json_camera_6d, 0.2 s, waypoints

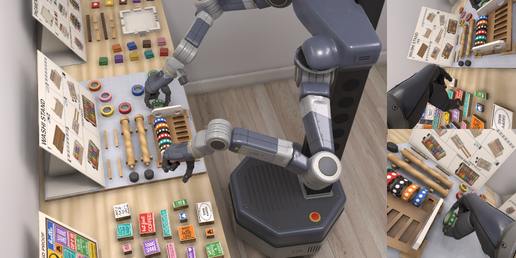R -130 -91 1944, 3 69 72, -98 16 -11, 27, tips 15 17 125, 15 75 126, 7 43 74, -10 40 66, -22 39 60. L -53 134 1604, -17 82 54, 83 41 -37, 34, tips 15 -13 124, 15 -80 126, 6 -44 74, -10 -40 66, -21 -39 60. Base. Camera 1476, -2 -64 -77
{"right": {"position": [-0.130, -0.091, 1.944], "rotation": [0.196, 0.703, -0.683, -0.980, 0.162, -0.115], "gripper": 0.027, "thumb": [0.015, 0.017, 0.125], "index": [0.015, 0.075, 0.126], "middle": [0.007, 0.043, 0.074], "ring": [-0.010, 0.040, 0.066], "little": [-0.022, 0.039, 0.060]}, "left": {"position": [-0.053, 0.134, 1.604], "rotation": [0.527, -0.386, 0.757, 0.832, 0.414, -0.368], "gripper": 0.034, "thumb": [0.015, -0.013, 0.124], "index": [0.015, -0.080, 0.126], "middle": [0.006, -0.044, 0.074], "ring": [-0.010, -0.040, 0.066], "little": [-0.021, -0.039, 0.060]}, "base": [0.000, 0.000, 0.000]}

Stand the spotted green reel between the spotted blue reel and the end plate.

{"right": {"position": [-0.130, -0.105, 1.924], "rotation": [0.199, 0.700, -0.686, -0.979, 0.164, -0.117], "gripper": 0.013, "thumb": [0.015, 0.020, 0.124], "index": [0.015, 0.072, 0.125], "middle": [0.007, 0.043, 0.074], "ring": [-0.010, 0.040, 0.066], "little": [-0.021, 0.039, 0.060]}, "left": {"position": [-0.053, 0.133, 1.604], "rotation": [0.526, -0.382, 0.760, 0.832, 0.415, -0.368], "gripper": 0.034, "thumb": [0.015, -0.013, 0.124], "index": [0.015, -0.081, 0.126], "middle": [0.006, -0.044, 0.073], "ring": [-0.010, -0.040, 0.065], "little": [-0.021, -0.039, 0.060]}, "base": [0.000, 0.000, 0.000]}
